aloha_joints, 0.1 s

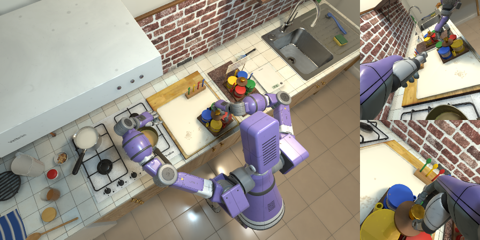R joints 107 45 -72 127 58 -92 70, 472 -95 146, -1 0 -100, 99 11 -1, 28, tips 13 26 124, 24 69 125, 7 68 124, -10 42 57. L joints 148 47 -119 46 -30 91 109, 558 332 300, 0 -10 -100, -31 95 -9, 0, tips 65 -95 80, 23 -80 105, 5 -84 111, -13 -79 106. Torso joints 442. Base. Camera 96 435 1411, 33 -21 -92, -53 -85 1
[2.580, 0.824, -2.085, 0.806, -0.527, 1.594, 1.905, 0.00, 0.065, -0.095, 0.080, 0.023, -0.080, 0.105, 0.005, -0.084, 0.111, -0.013, -0.079, 0.106, 1.865, 0.786, -1.262, 2.215, 1.007, -1.602, 1.228, 0.29, 0.013, 0.026, 0.124, 0.024, 0.069, 0.125, 0.007, 0.068, 0.124, -0.010, 0.042, 0.057, 0.442, 0.000, 0.000, 0.000]

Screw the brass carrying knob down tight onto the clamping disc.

[2.577, 0.823, -2.085, 0.805, -0.526, 1.593, 1.904, 0.00, 0.065, -0.095, 0.080, 0.023, -0.081, 0.105, 0.005, -0.085, 0.111, -0.014, -0.078, 0.106, 1.883, 0.707, -1.292, 2.207, 0.955, -1.770, 1.466, 0.15, 0.014, 0.026, 0.124, 0.024, 0.070, 0.125, 0.007, 0.069, 0.124, -0.010, 0.041, 0.058, 0.442, 0.000, 0.000, 0.000]
